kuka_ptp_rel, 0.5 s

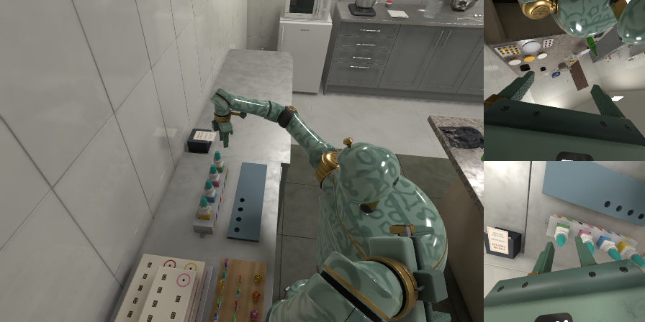R joints 111 77 -79 84 -147 143 115, 458 -535 1052, 1 0 -100, -27 96 0, 41. L joints 118 4 9 83 -132 -144 32, 183 264 1436, -84 -25 -48, -5 -84 54, 110. Torso joints 257. Base. Camera 483 421 1846, -8 -72 -69, -99 11 0

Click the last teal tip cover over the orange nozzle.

R: PTP_REL {A1 1.99, A2 4.71, A3 0.13, A4 7.62, A5 -1.28, A6 4.60, A7 -0.33}
L: PTP_REL {A1 -0.03, A2 0.01, A3 0.04, A4 0.07, A5 -0.03, A6 0.07, A7 -0.02}
